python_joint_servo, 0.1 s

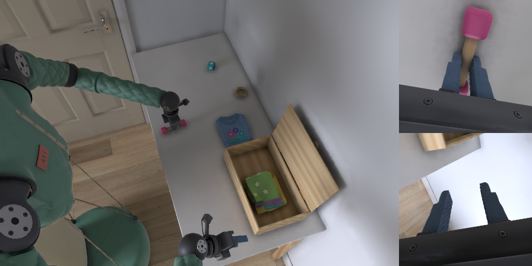R joints 37 72 -69 131 8 -58 -11, 642 -345 1027, 77 1 -64, 64 0 77, 40. L joints 6 41 -31 111 37 -92 45, 566 302 806, 0 1 -100, 14 -99 0, 13. Torso joints 891. Base. Camera 451 -537 2155, 14 49 -86, 96 -29 -1
right.servo_j([0.639, 1.253, -1.196, 2.282, 0.137, -1.020, -0.185])
right.gripper.move(0.040)
left.servo_j([0.102, 0.713, -0.536, 1.941, 0.650, -1.610, 0.779])
left.gripper.move(0.013)
torso.move(0.891)
base.move(0.000, 0.000, 0.000)

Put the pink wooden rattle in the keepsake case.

left.servo_j([0.109, 0.717, -0.529, 1.960, 0.661, -1.633, 0.786])
left.gripper.move(0.009)
